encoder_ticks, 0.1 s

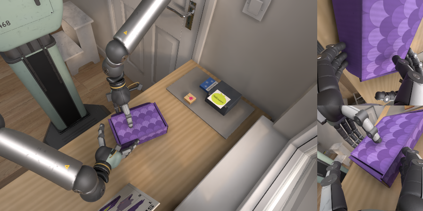R joints 69 6 -111 38 -52 75 122, 502 50 851, -53 78 -34, 83 41 -38, 126, tips 0 -76 145, 23 74 146, 0 74 146, -23 75 146. L joints 94 35 -125 125 -51 -34 -27, 446 131 850, 33 -11 -94, 89 -29 34, 100, tips 0 59 145, 23 -59 146, 0 -58 146, -23 -58 147. Torso joints 768. Base. Camera 848 -104 1608, -38 41 -83, 68 73 5
2835,2117,783,2475,1462,2897,3437,126,0,-76,145,23,74,146,0,74,146,-23,75,146,3121,2443,620,3471,1470,1665,1742,100,0,59,145,23,-59,146,0,-58,146,-23,-58,147,768,0,0,2048

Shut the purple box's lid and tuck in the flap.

2835,2115,782,2473,1463,2900,3438,126,0,-76,145,23,73,146,0,73,146,-23,74,147,3115,2440,623,3454,1482,1657,1725,99,0,59,145,23,-57,147,0,-57,146,-23,-57,147,768,0,0,2048
